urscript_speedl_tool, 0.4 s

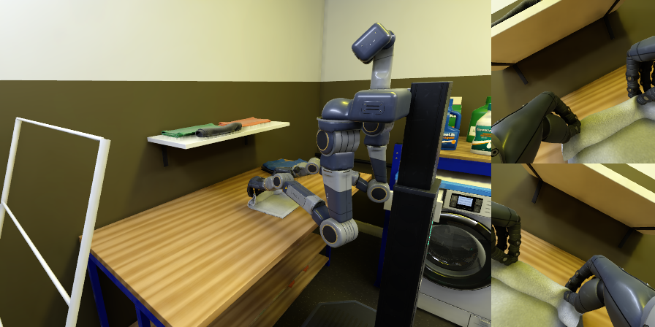R 134 488 1282, -50 86 12, -66 -47 59, 0, tips 17 33 125, 21 49 125, 7 49 126, -13 47 122, -28 49 109. L 38 489 1175, -19 86 48, 67 47 -57, 0, tips 15 -41 125, 21 -48 125, 4 -54 127, -13 -47 121, -27 -48 109. Base. Camera 1354, -1 28 96, 100 3 0

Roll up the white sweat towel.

speedl(in_tool([0.003, -0.034, -0.011, -0.20, 0.00, -0.01]), a=5) # right
rq_move(255) # right
set_thumb([0.000, 0.000, 0.000]) # right
set_index([0.000, 0.000, 0.000]) # right
set_middle([0.000, 0.000, 0.000]) # right
set_ring([0.000, 0.000, 0.000]) # right
set_little([0.000, 0.000, 0.000]) # right
speedl(in_tool([0.002, 0.034, -0.012, 0.21, 0.00, 0.00]), a=5) # left
rq_move(255) # left
set_thumb([0.000, 0.000, 0.000]) # left
set_index([0.000, 0.000, 0.000]) # left
set_middle([0.000, 0.000, 0.000]) # left
set_ring([0.000, 0.000, 0.000]) # left
set_little([0.000, 0.000, 0.000]) # left
set_base([0.000, 0.000, 0.000])
